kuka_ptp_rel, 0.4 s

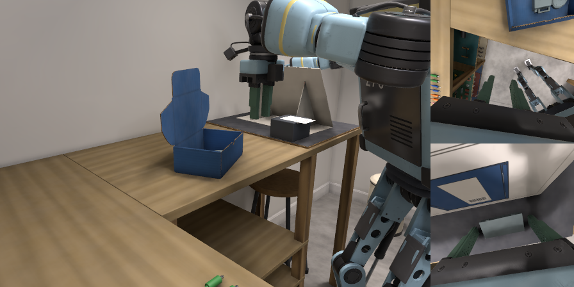R joints 126 110 -125 64 88 -75 -80, 146 -797 22, 0 0 -100, 61 -80 0, 106. L joints 100 26 -78 98 89 -102 22, 462 100 208, 2 1 -100, -75 -66 -2, 34. Torso joints 498. Base. Camera 636 821 359, -9 -95 -30, -100 9 0

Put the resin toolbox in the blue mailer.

R: PTP_REL {A1 -0.03, A2 -0.04, A3 -0.05, A4 -0.08, A5 0.10, A6 0.06, A7 -0.06}
R: GRIP(63.8)
